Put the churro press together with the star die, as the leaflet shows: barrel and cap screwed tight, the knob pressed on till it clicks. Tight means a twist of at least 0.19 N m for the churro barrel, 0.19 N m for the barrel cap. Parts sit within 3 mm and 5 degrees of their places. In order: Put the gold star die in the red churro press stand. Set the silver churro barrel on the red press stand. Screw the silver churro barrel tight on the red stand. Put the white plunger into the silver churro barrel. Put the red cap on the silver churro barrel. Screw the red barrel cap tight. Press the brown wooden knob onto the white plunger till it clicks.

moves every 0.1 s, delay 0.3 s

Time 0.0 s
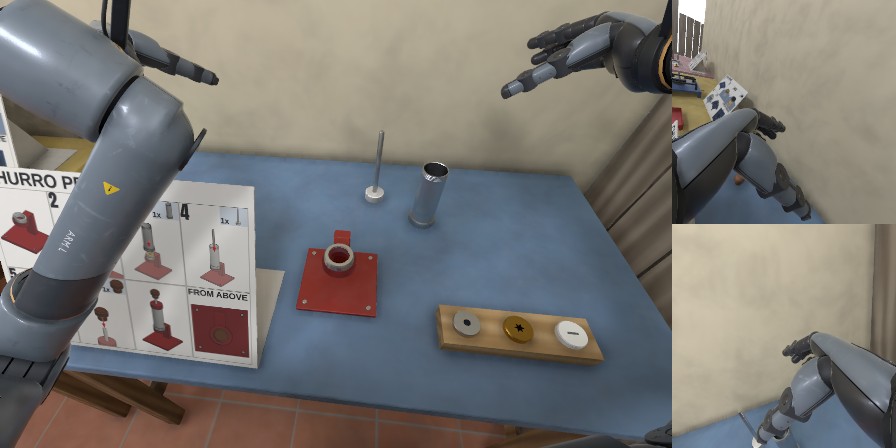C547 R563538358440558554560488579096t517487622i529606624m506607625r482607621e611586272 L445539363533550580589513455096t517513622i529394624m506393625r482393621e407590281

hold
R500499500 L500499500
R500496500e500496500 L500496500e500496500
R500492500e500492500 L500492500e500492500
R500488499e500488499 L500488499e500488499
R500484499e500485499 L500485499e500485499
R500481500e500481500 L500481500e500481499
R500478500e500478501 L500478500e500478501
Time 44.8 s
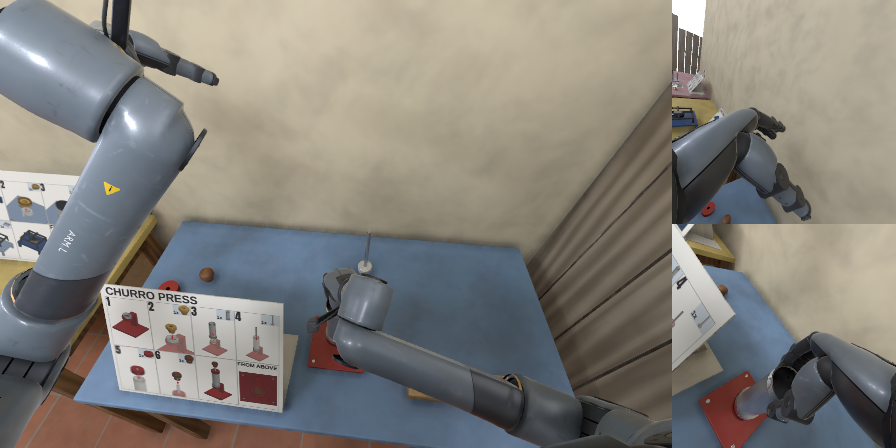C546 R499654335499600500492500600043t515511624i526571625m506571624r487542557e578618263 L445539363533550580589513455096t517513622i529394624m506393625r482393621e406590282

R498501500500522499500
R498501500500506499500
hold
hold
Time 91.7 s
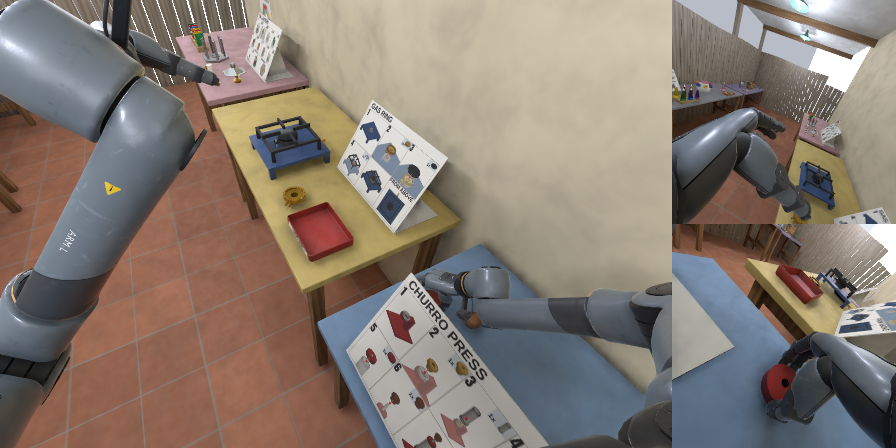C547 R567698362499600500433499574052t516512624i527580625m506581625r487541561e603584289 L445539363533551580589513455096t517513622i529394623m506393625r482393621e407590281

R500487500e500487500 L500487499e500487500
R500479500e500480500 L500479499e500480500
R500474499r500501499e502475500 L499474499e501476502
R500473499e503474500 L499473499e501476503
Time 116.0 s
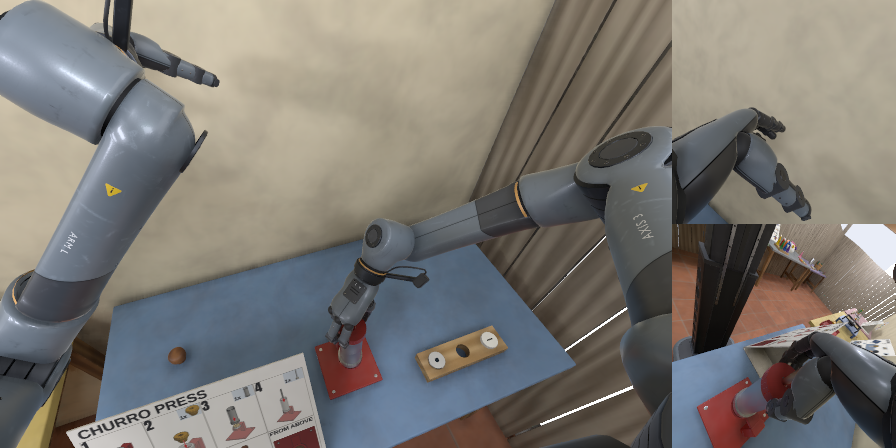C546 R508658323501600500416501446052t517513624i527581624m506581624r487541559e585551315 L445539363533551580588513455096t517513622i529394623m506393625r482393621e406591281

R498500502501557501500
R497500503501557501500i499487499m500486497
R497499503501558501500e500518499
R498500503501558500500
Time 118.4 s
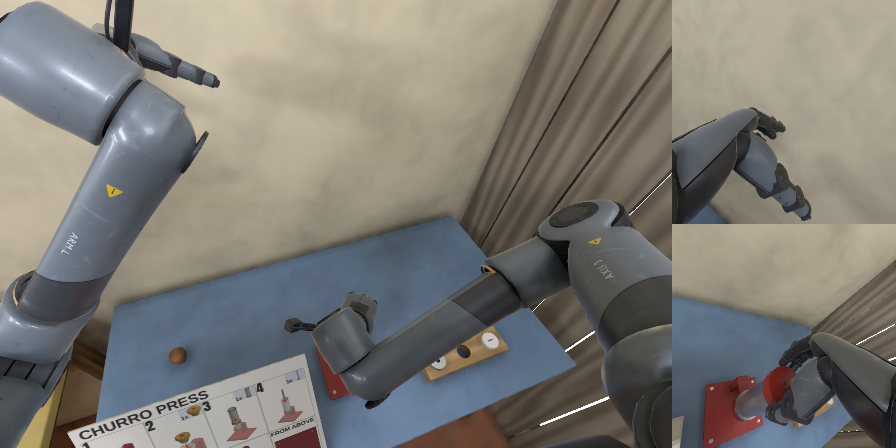C547 R508658323501600500520500598061t516507624i527584625m506585625r487542557e583570312 L445540363533551580589513455096t517513622i529394623m506393625r482393621e407591281

R501500499499442500500t500502500r500499505e522465491
R501500499499442500500r500499504
R501500499499441501500
R501500500499441501500t500501500
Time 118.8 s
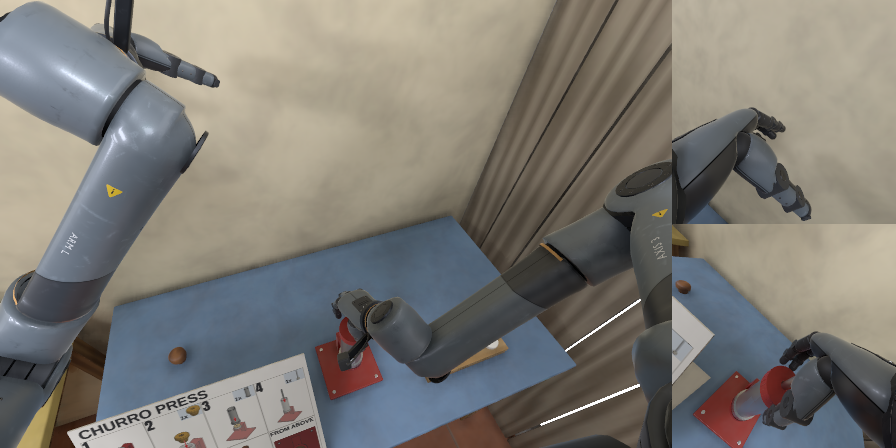C547 R507658323501600500438501579068t517504624i527588625m506588625r487541564e592554310 L445540363533550580589513455096t517513622i529394623m506393625r482393621e407591281

R502500500499442500500
R502500500499442500500e484504510
R501500501499442500500
R501500501499442499500
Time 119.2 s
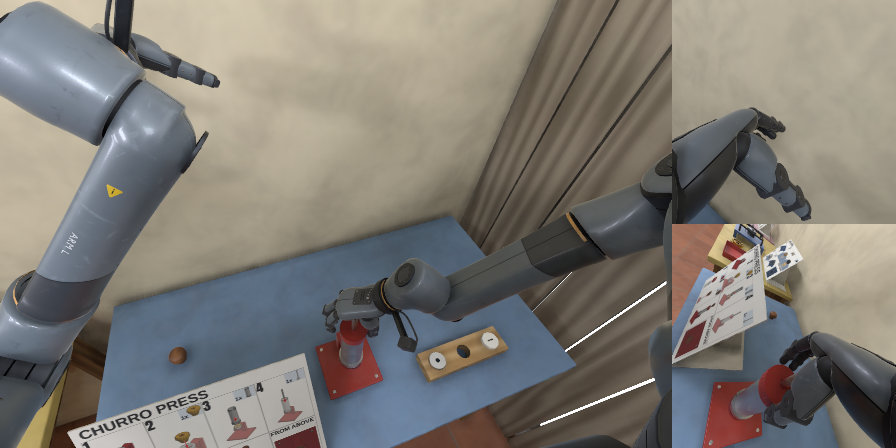C547 R508658323501600501400501493066t517505624i527588625m506588625r487540566e593549310 L445540363533551580589513455096t517513622i529394623m506393625r482393621e407591281

R500500501499441499500
R499500500499442499500
R499499500499442499500
R499499500500446499500
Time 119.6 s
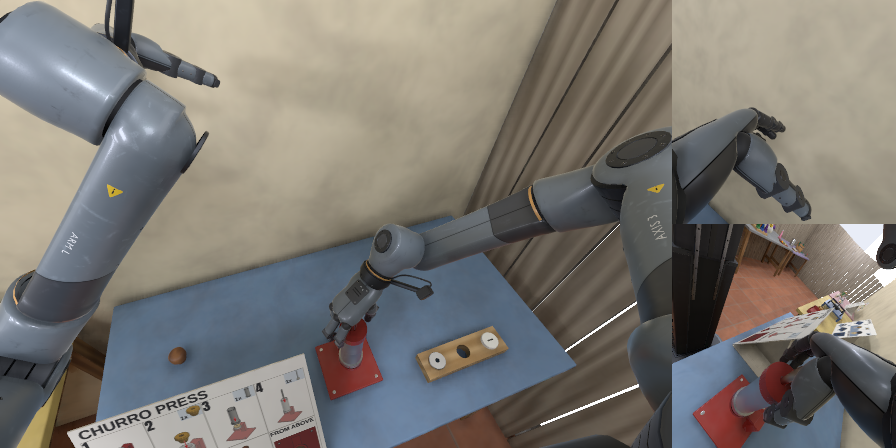C547 R509658323500600501432501426066t517505624i527588625m506588625r487540566e581552317 L445540363533551580589513455096t517513622i529394623m506393625r482393621e407591281

R499499500500466499500
R500500500499487499500
hold
R501500499500500500500
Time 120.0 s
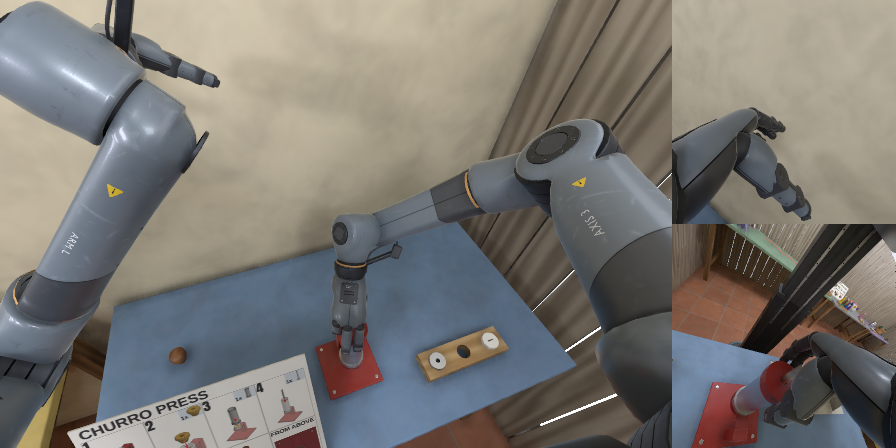C547 R509658323500600501498501400066t517505624i527588625m506588625r487540566e565553322 L445540363533551580589513455096t517513622i529394623m506393625r482393621e408591281

hold
hold
Rt500502500i500498500m500497500
Rt500505500i500495500m500495500
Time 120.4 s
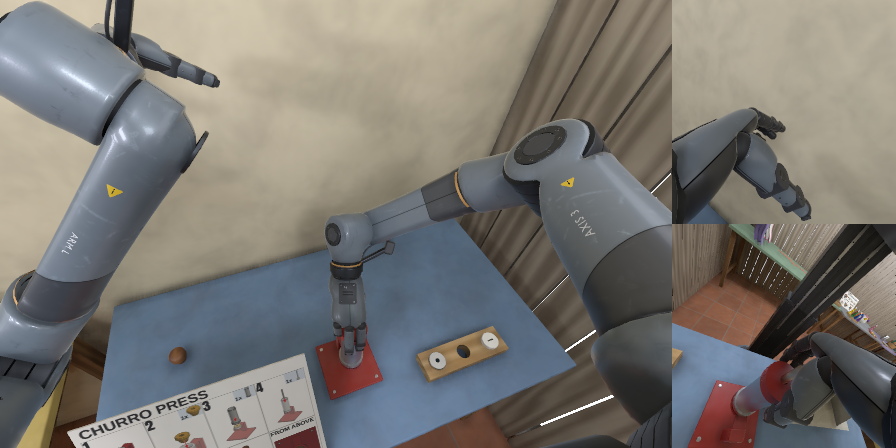C547 R508658323500600501499501400066t517505624i527588625m506588625r487540566e563553322 L445540363533551580589513455096t517513622i529394623m506393625r482393621e407591281

Rm500495500
Rt500504500i500500499m500495500
Rt500504500i500501500m500495500
Rt500504500m500500499
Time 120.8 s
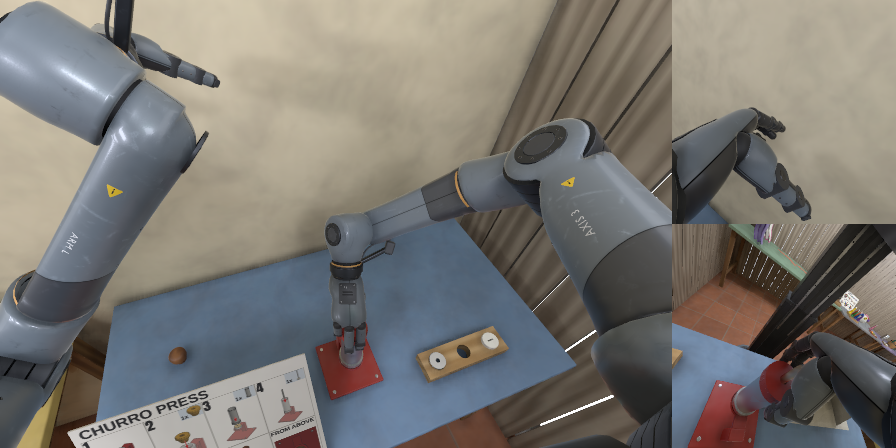C547 R509658323500600501499501400059t517509624i527585625m506584625r487540566e564553322 L445540363533551580589513455096t517513622i529394623m506393625r482393621e407591281

Rt500504500
Ri500497500m500496499
Rt501514499i499491500m500490499r500500498
Rt502524496i499486499m500484497r500500497
R500500500500504500500t502527494i499485498m500484496
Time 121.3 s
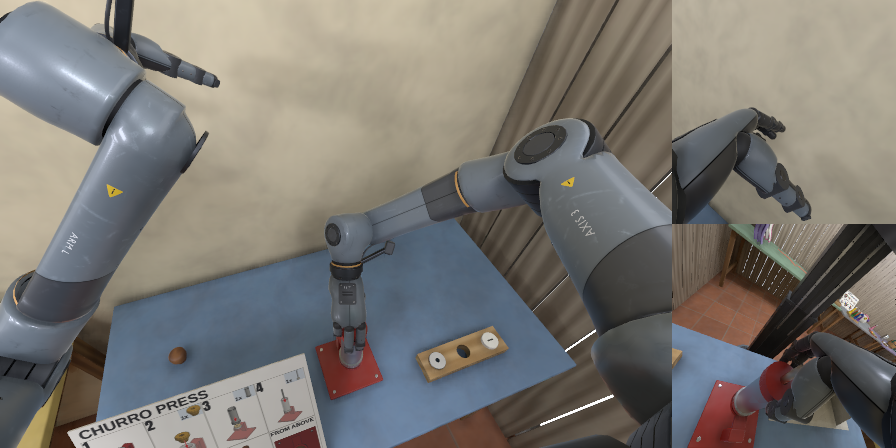C547 R509658323500600501499501400055t517513624i527585625m506583624r487540566e563553322 L445540363533551580589513455096t517513622i529394623m506393625r482393621e407591281

R500500500500524500500t502529493i499485498m500483496r500500497
R500500500500545500500r500500497e537496491
R500500500500555501500t502529494
R500500499500557501500r500500497
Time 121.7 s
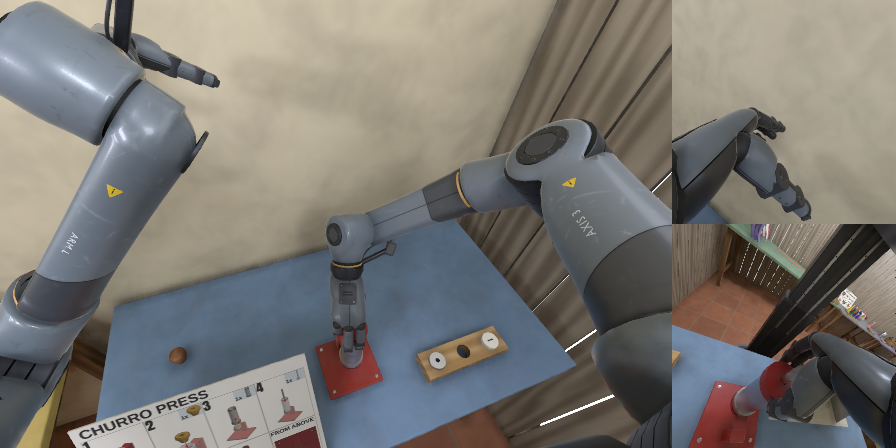C547 R509658323500600501484501401052t517514623i527583624m506581624r487540563e567553321 L445540363533550580589513455096t517513622i529394623m506393625r482393621e407591281

R500500499500558500500
R499500499500558500500
R498500499501557501500r500501498
R497500499501557501500 L498500500
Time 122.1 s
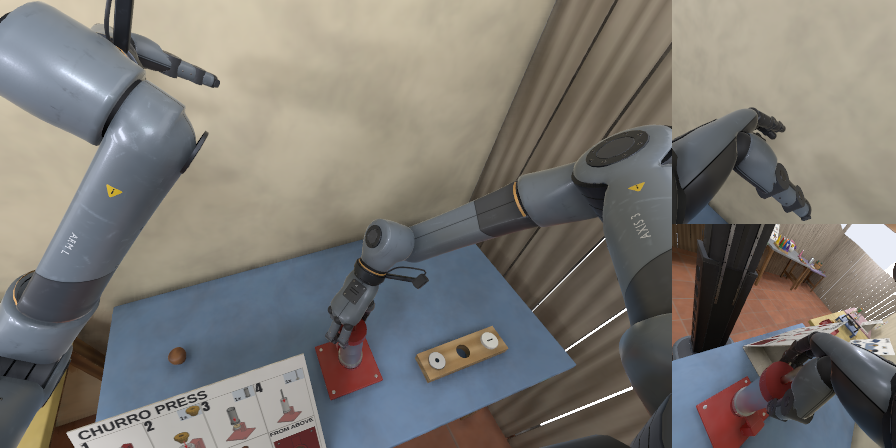C547 R508658323501600500410501456051t516514624i527582624m506581624r487540559e585551314 L445540363533551580588513455096t517513622i529394623m506393625r482393621e406591281

R497500499500557501500
R496500500500557501500i499488499m500486497r500501499
R496500500501557500500
R496499500501558500500
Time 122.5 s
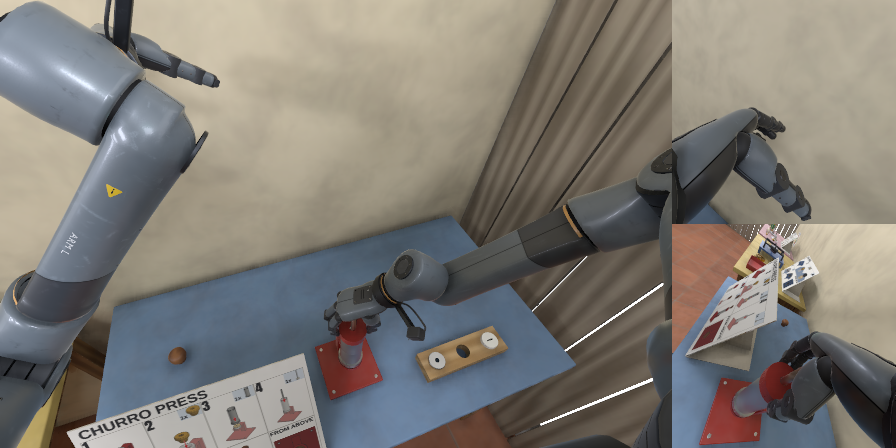C546 R508659323501600499404501529051t516513624i527581624m506580624r487541558e593549309 L445540363533551580588513455096t517513622i529394623m506393625r482393621e406591281

R496500501501558500500e483531508
R495500501501557500500e474534511
R495500502501557499500t506531494r500501499e471539509
R495500502501557499500e469542505
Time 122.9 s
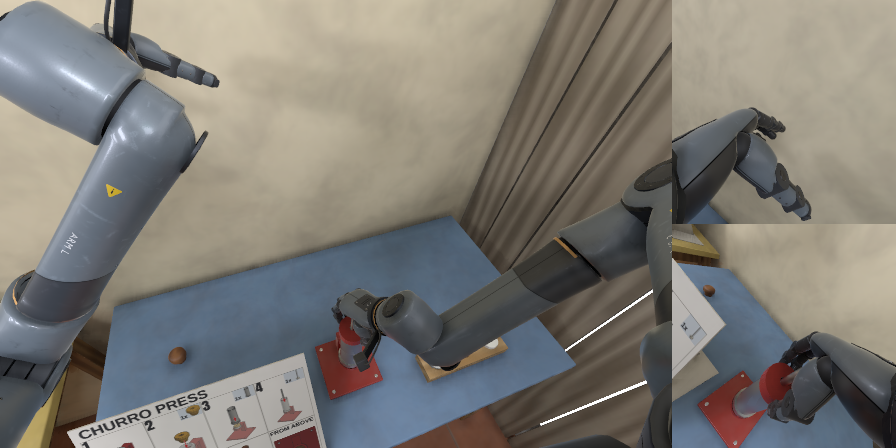C546 R508659323500600499461501592051t514512624i527581625m506580624r487542557e591558311 L445540363533551580589513455096t517513622i529394623m506393625r482393621e407591281

R496500502501557500500e468540501
R496500502501553500500e472537497
R496500502500533499500e481524497
R496499502500512499500
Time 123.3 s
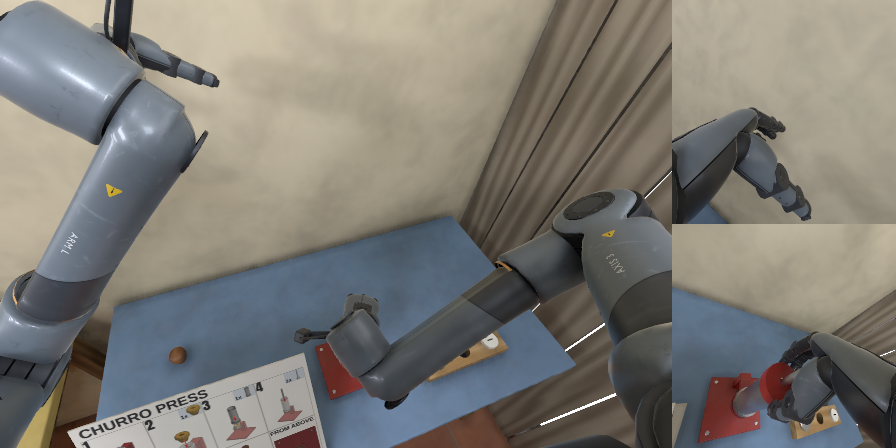C546 R509659323499600499543501590051t515512624i527581625m506580624r486543556e579574313 L445540363533551580589513455096t517513622i529394623m506393625r482393621e407591281

hold
Rt507531494
R500500500500500500500
hold
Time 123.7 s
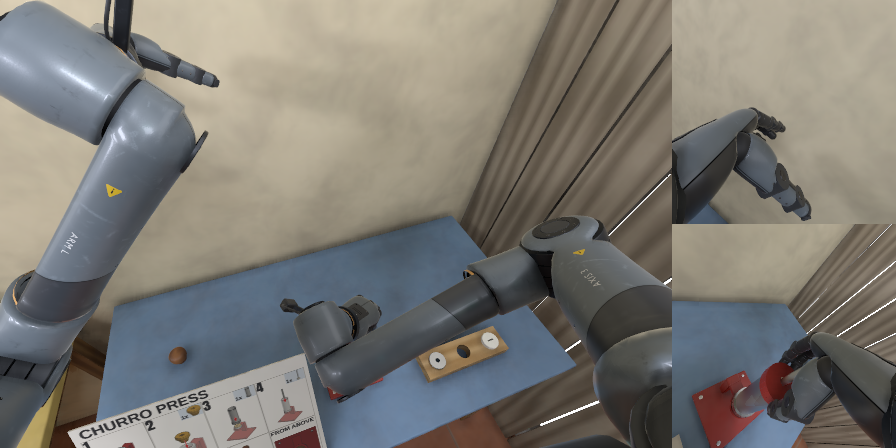C547 R509659322500600499568501573051t515513624i527581625m506580625r486543556e575580311 L445540363533551580589513455096t517513622i529394623m506393625r482393621e407591281

hold
hold
R501500500500500500500
Rt502531493
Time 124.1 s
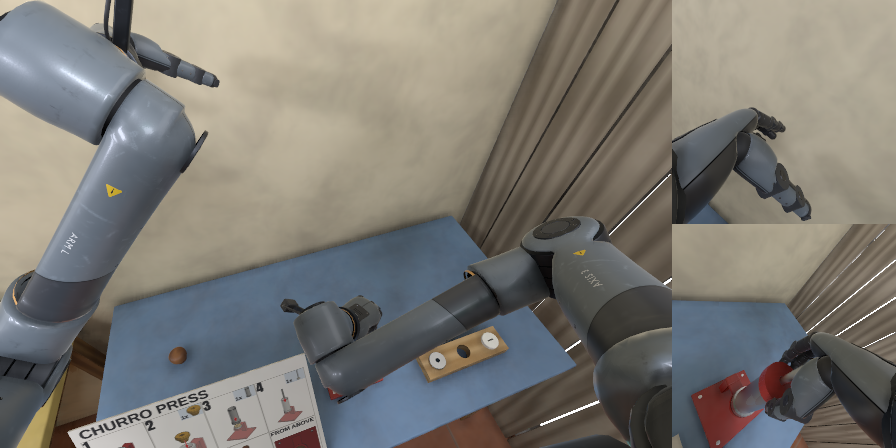C547 R509659322500600499569501573051t518513624i527582625m506580625r486543556e576580311 L445540363533550580589513455096t517513622i529394623m506393625r482393621e407591281

hold
hold
R500500501t501529494m500487497
R498500502501499500500t501514499i500494500m500494499
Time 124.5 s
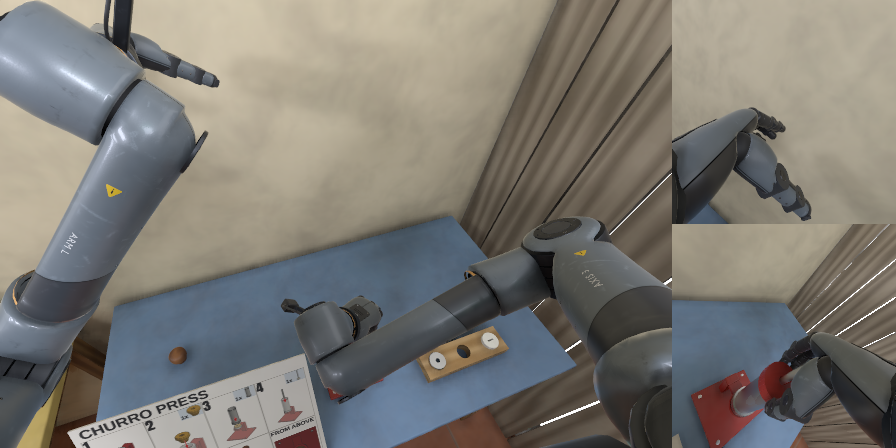C547 R509659322500600499569501573051t518513624i527582625m506580625r486543556e576580311 L445540363533551580589513455096t517513622i529394623m506393625r482393621e407591281

R496500503501497501500t501500500i500501500m500499500
R496500503t501499500m500501500
R496500503500494501500t501499500i500502500m500501500
R496500502500476500500t501499500i500502500m500502500
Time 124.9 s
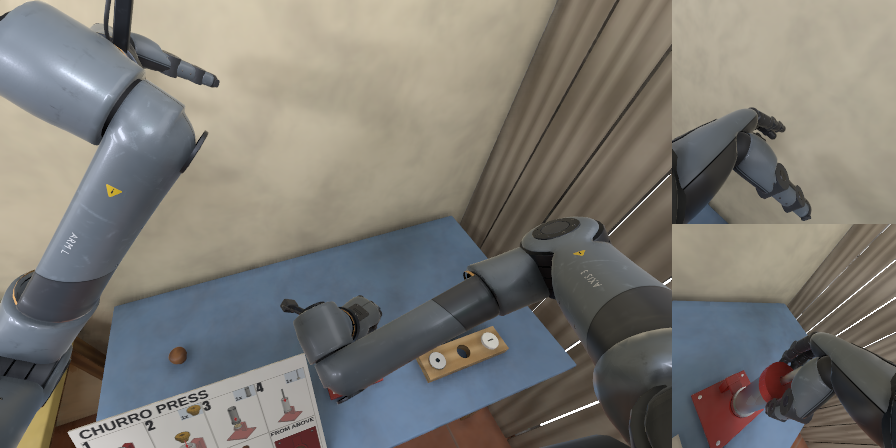C546 R509659323500600499568500573053t517512624i527582625m506581625r486543556e575580312 L445540363533550580589513455096t517513622i529394623m506393625r482393621e407591281

R498500501500456500500t501498500i500504500m500502500e519470505
R500500499500445500500t500493500i501506500m500507500r500498504
R501499498500442501500t499493500i500504500m500506500r500499505e529459498
R502499497500442501500t498496500i500501500m500503500r500500506
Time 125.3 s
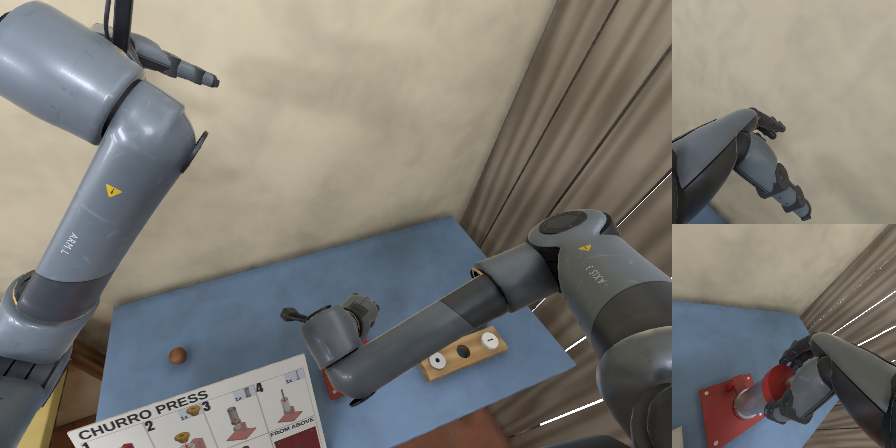C547 R508659323500600499530500596060t519508624i527586625m506584625r486543556e580574312 L445540363533551580589513455096t517513622i529394623m506393625r482393621e408591281

R502500498499441500500t499500500r500499506e526461492
R500501499499441500500t499502500r500499505
R500500500499441500500r500499504e514472493
R501500499499442500500
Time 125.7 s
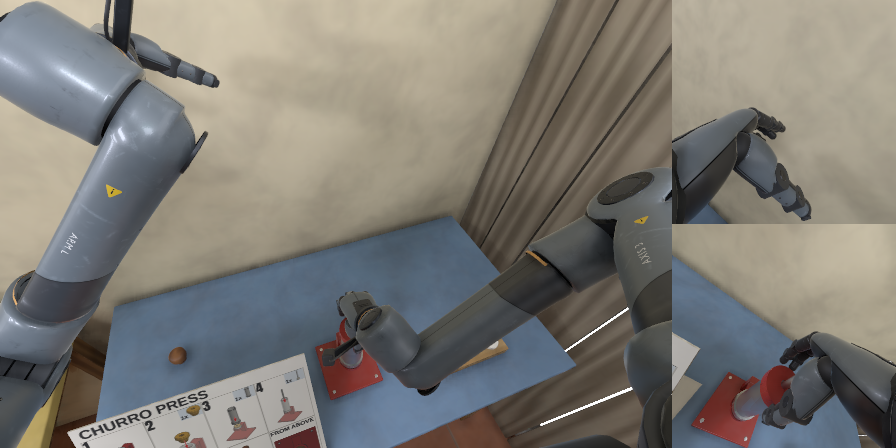C546 R508659323501600500457500590069t517503624i527588625m506589625r487541563e590558311 L445540363533550580588513455096t517513622i529394623m506393625r482393621e406591281

R501500500499442500500
R502500500499442500500
R502500500498442500500
R501500500498442500500e478510513
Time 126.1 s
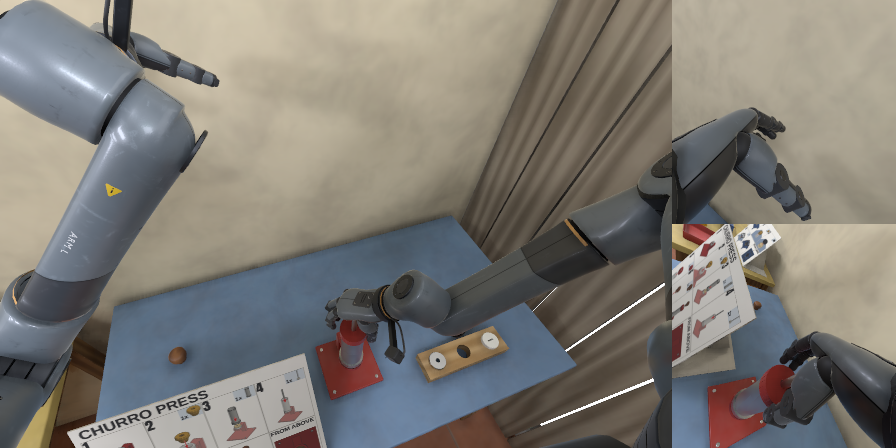C547 R508659323501600501403501525067t517505624i527588625m506588625r487541567e594549309 L445540363533550580589513455096t517513622i529394623m506393625r482393621e407591281

R500500501499442500500
R500500501499442499500
R499499501499441499500
R498499500499441499500
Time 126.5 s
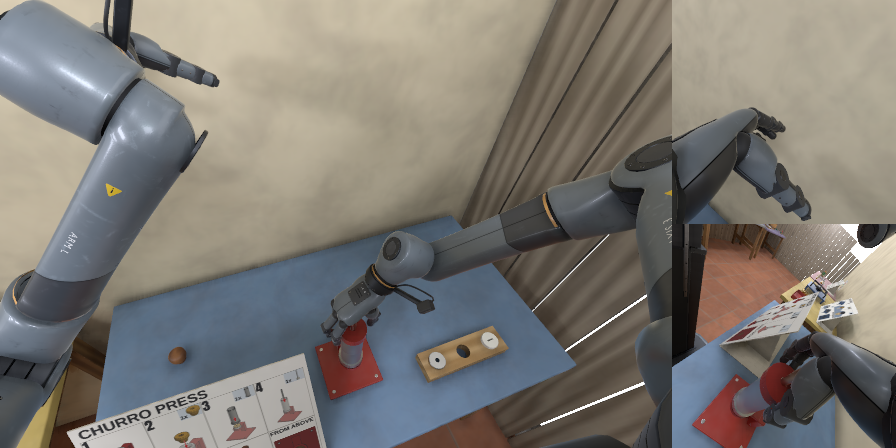C547 R509659323500600501417501444067t517505624i527588625m506588625r487541567e586552314 L445540363533551580589513455096t517513622i529394623m506393625r482393621e407591281

R498499500500446499500
R499499500500466499500
R499499500499487499500
hold
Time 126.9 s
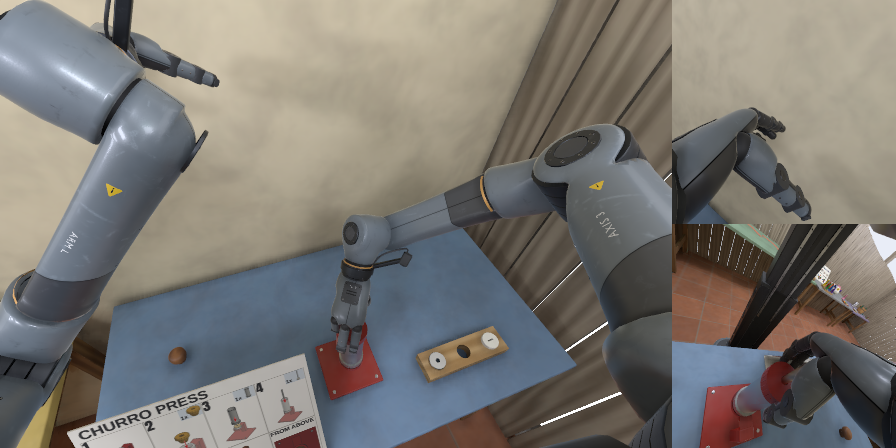C547 R509659323500600501487501401067t517505624i527588625m506588625r487541567e567554321 L445540363533551580589513455096t517513622i529394623m506393625r482393621e407591281

hold
Rt500501500i500498500m500497500
R500500500t500503500i500496500m500495500
Ri500496500m500495500
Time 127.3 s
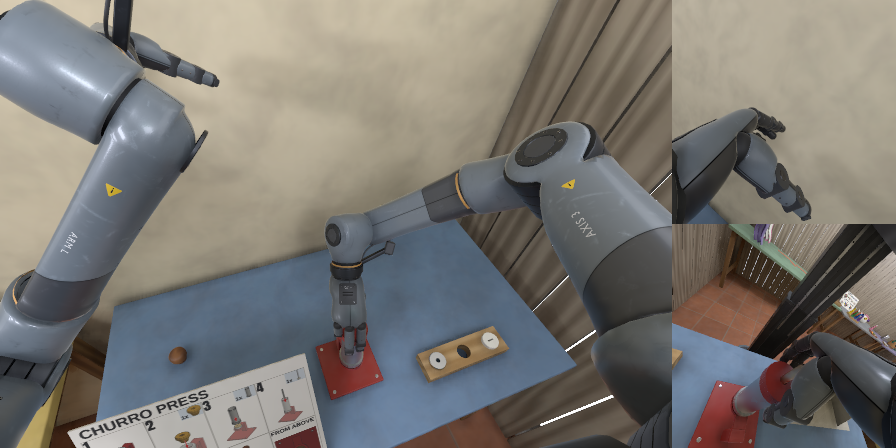C547 R509658323500600500499500400067t517505624i527588625m506588625r487541567e564554322 L445540363533551580589513455096t517513622i529394623m506393625r482393621e407591281

Rt500503500i500495500m500495500
Rt500503500i500495500m500499500
Rt500503500i500501500
Rt500504500
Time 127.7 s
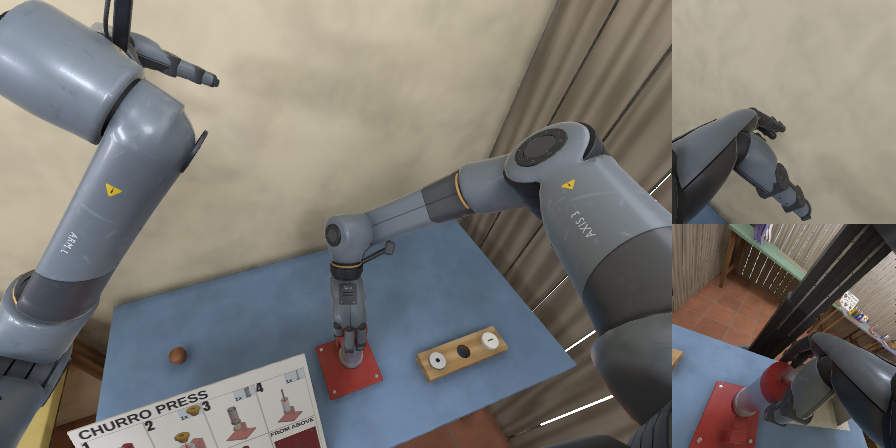C547 R509659323501600500499500400059t517508624i527584625m506583625r487541567e564554322 L445540363533550580589513455096t517513622i529394623m506393625r482393621e407591281

hold
Rt500504500
Rt500504500
R500500500500504500500
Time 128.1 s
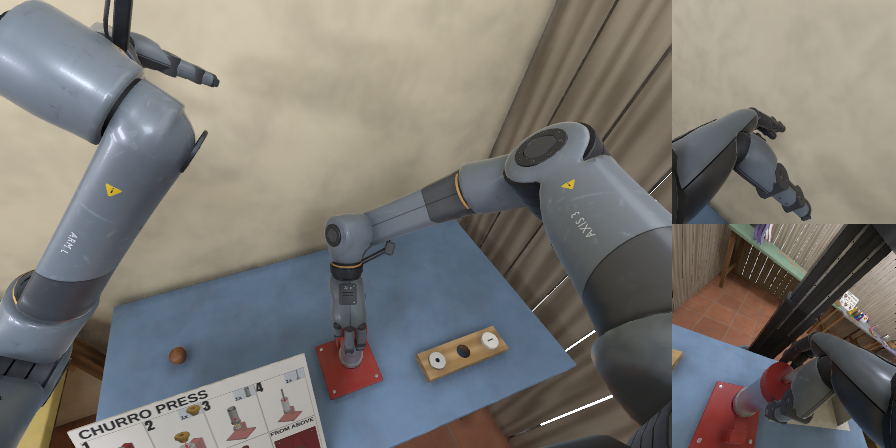C547 R509659323500600500499500400057t517511624i527585625m506584625r487541567e564554322 L445540363533551580589513455096t517513622i529394623m506393625r482393621e407591281

R500500499501524501500t500504499i500497500m500496499
R500501499501545501500t501515498i499491500m500491498r500500497
R502501499500556500500t502526495i499486499m500487497e544496487
R502500498500558500500t503528494i499486499m500487497r500500497
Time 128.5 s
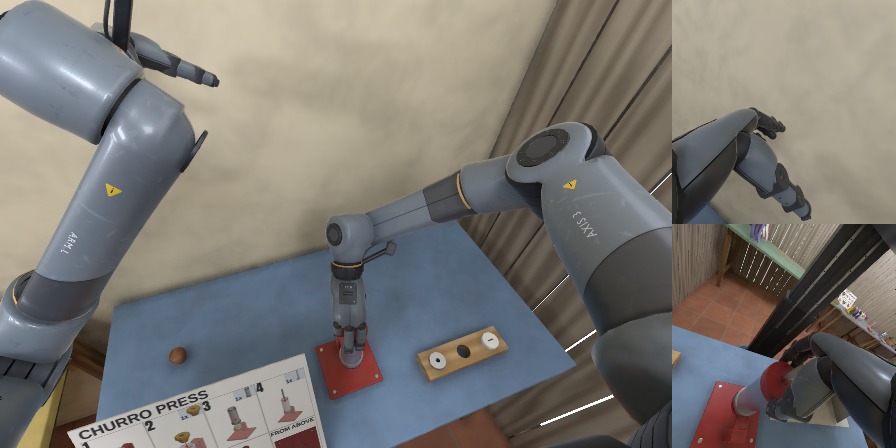C547 R509659323500600501484501401055t516513624i527585625m506584625r487541567e568554321 L445540363533550580589513455096t517513622i529394623m506393625r482393621e407591281

R501500498500558501500t504530493i499485498m500486497r500500497
R500500497500559501500i499485498r500500497
R499500497500559501500r500500497
R498500497500558501500r500500497
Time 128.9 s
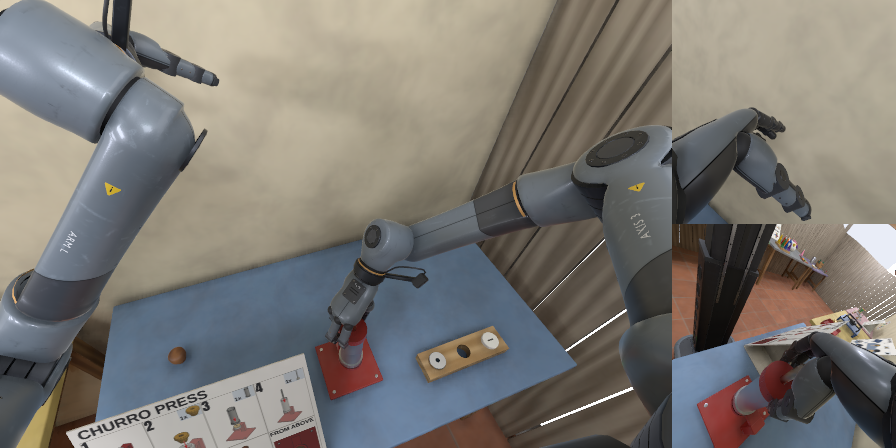C547 R508658323501600501416501445051t515515623i527583625m506582624r487541563e585552314 L445539363533551580588513455096t517513622i529394623m506393625r482393621e407591281

R497499497500558501500
R496499498500558501500r500501497
R495499498500558501500e502518498
R495499499501558500500
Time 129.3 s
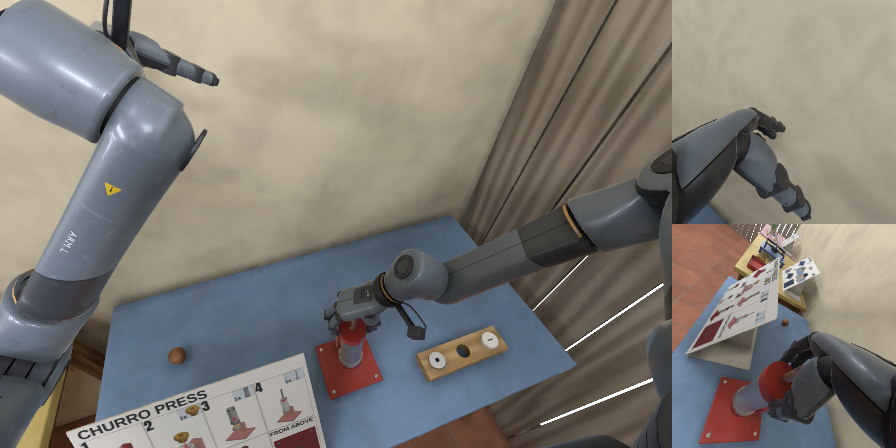C547 R508659323501600500404501529051t515514623i527582624m506580624r487541559e593548309 L445539363533551580588513455096t517513622i529394623m506393625r482393621e406591281

R496499499501558500500t507532494i499488499m500489498r500501499
R495499499501558500500e478539507
R495499500501558500500e470540508
R494499501501558500500e467542505
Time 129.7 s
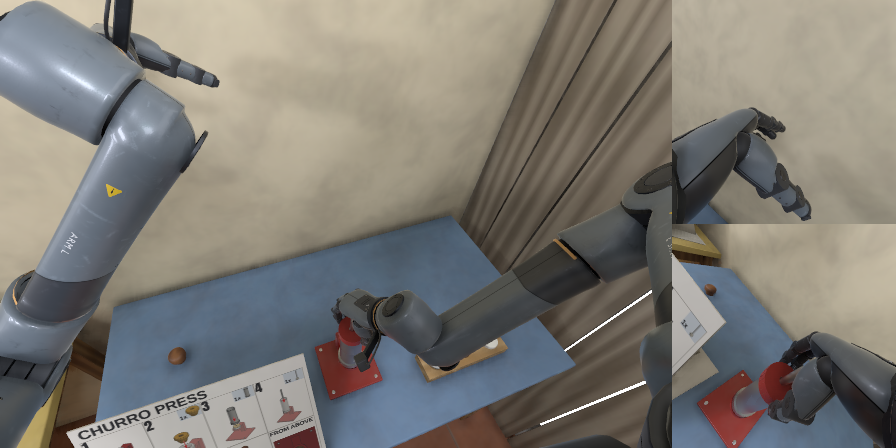C546 R508659323500600499459501591051t514513623i527581624m506580624r487542557e592560310 L445540363533551580589513455096t517513622i529394623m506393625r482393621e406591281

R495499502501558500500e467542500
R495499502501554500500t508531493e470538496
R496499502501535499500e481524497
hold
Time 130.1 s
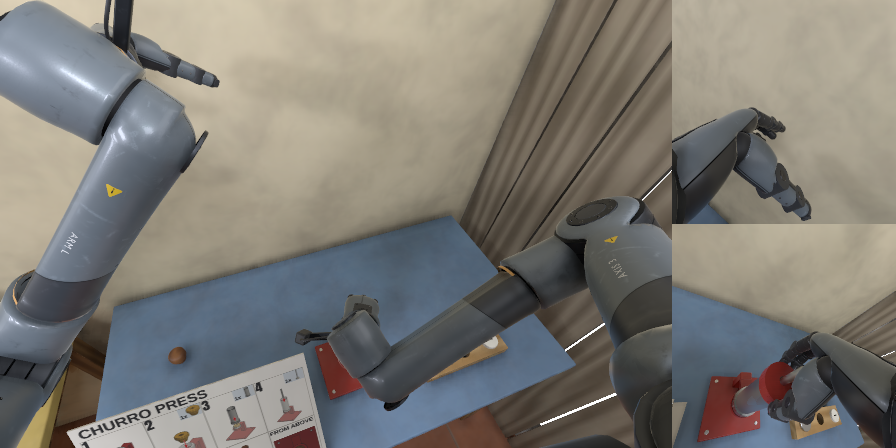C546 R508659323499600499551501586051t514513623i527582625m506580625r486542556e580576311 L445540363533551580589513455096t517513622i529394623m506393625r482393621e406591281

hold
hold
R499500501500500500500
hold
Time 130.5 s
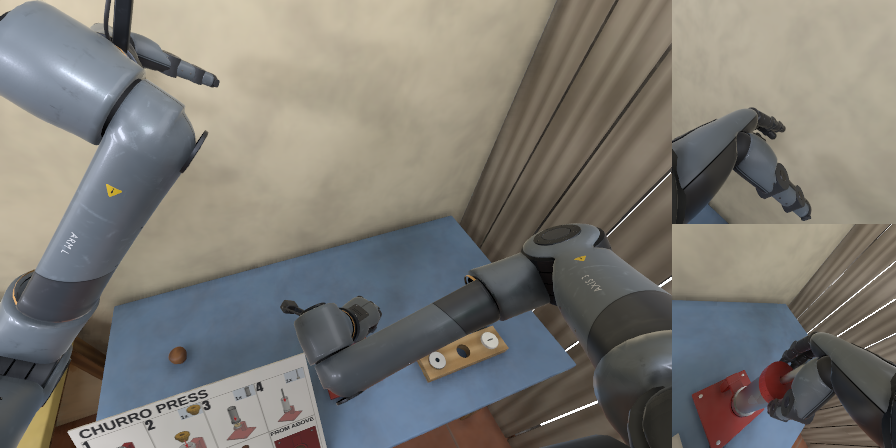C546 R509659322500600499568501573051t515514623i527582625m506581625r486542556e576582310 L445539363533550580589513455096t517513622i529394623m506393625r482393621e407591281

hold
R499500502
Rt505526495i499487499m500489498
R497500503t502511499i499495500m500495499
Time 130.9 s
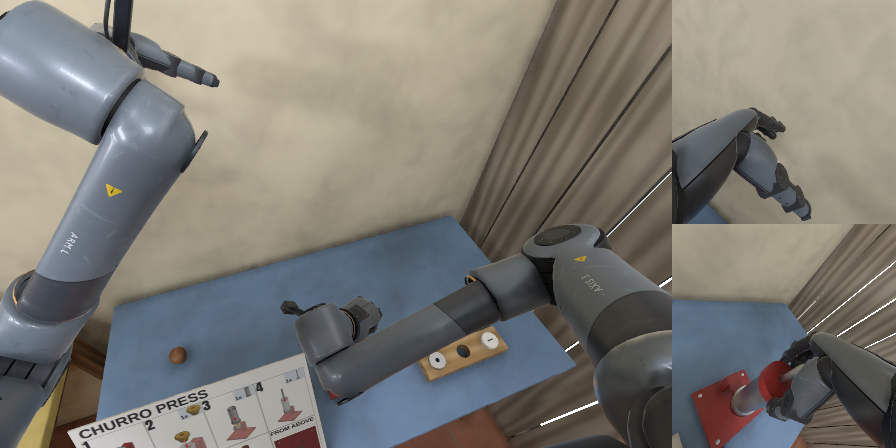C546 R509659322500600499568501573051t517514623i527583625m506581625r486542556e576582310 L445540363533550580589513455096t517513622i529394623m506393625r482393621e407591281

R496499504501499501500t499500500i500501500m500501500
R495499504501498501500t500499500i500501500m500501500
R496500504500497501500t501499500i500502500m500502500
R498500501500481500500t502499500i500502500m500502500
R500500499500460500500t501497500i500505500m500504500r500500501e519472505
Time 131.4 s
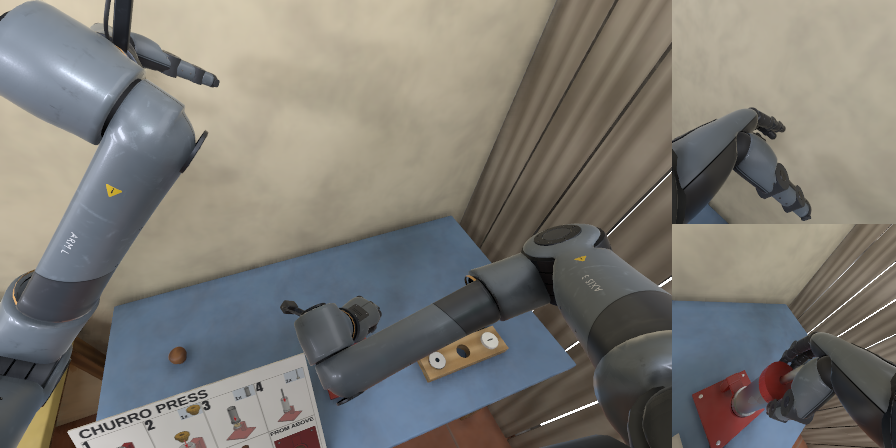C546 R508659323500600500567501574055t516511624i527584625m506582625r486542556e576582310 L445539363533550580589513455096t517513622i529394623m506393625r482393621e407591281

R502500498500447500500t500492500i501506500m500506500r500499505
R502500498500443500500t500494500i500503500m500504500r500499505e530459500
R502500498500442501500t500497500i500500499m500501500r500499505
R501500500499441501500i500498500r500499505e526459493
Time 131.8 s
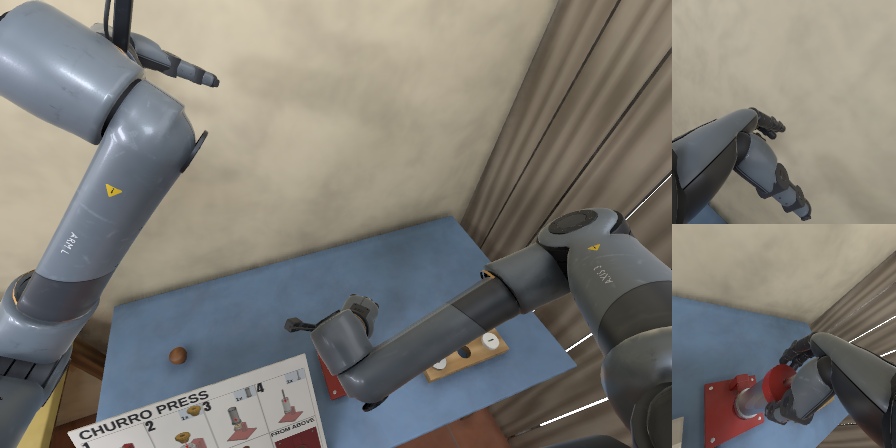C547 R508659323500600499523500597064t517508624i527589625m506587625r487542558e584573311 L445540363533550580589513455096t517513622i529394623m506393625r482393621e407591281

R500500500499442500500t500501500r500499505
R500500500500442500500
R501500499499442500500
R502500500499441500500
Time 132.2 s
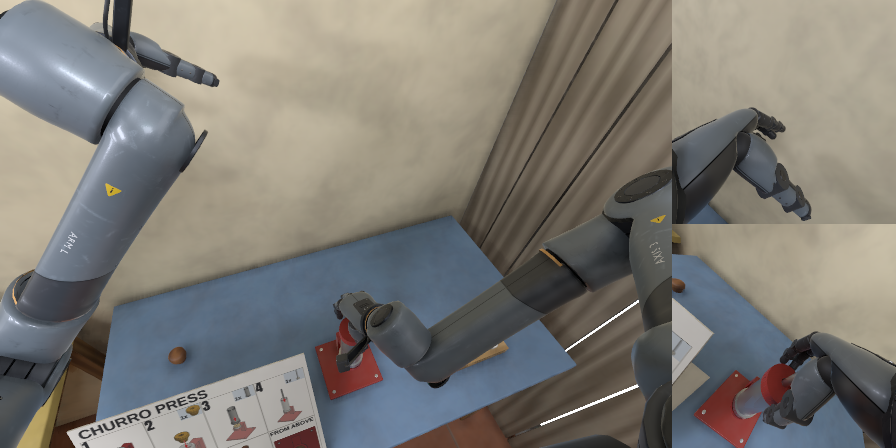C547 R508659323501600500441501581067t517505624i527588625m506588625r487540565e593556309 L445540363533550580589513455096t517513622i529394623m506393625r482393621e407591281

R502500500499442500500
R502500501499442500500e485502510
R501500501498442500500
R500500501498443499500
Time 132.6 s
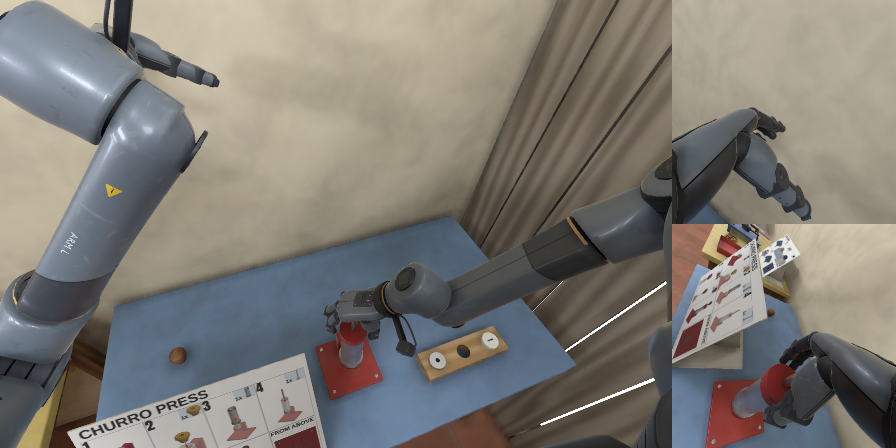C547 R508659322501600501400501508067t517505624i527588625m506588625r487540567e594550309 L445540363533550580589513455096t517513622i529394623m506393625r482393621e407591281

R499499501499442499500
R498499502499442500500
R498499501499442500500
R498499501500444499500
